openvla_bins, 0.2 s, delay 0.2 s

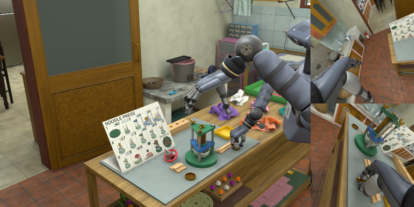R 464 253 1888, 0 93 37, -97 8 -21, 6, tips 15 33 123, 16 64 125, 6 45 63, -10 43 56, -22 42 51. L 162 19 1009, 3 93 37, 97 7 -25, 96, tips 15 12 123, 21 -106 124, 4 -106 125, -13 -107 122, -28 -104 102. Base. Camera 978, -3 -93 -37

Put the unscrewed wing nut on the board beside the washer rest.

128 116 123 128 127 127 34 128 127 128 128 127 128 128 128 128 128 128 128 128 128 128 128 128 128 128 128 128 255 128 128 128 128 128 128 128 128 128 128 128 128 128 128 128 128 128 128
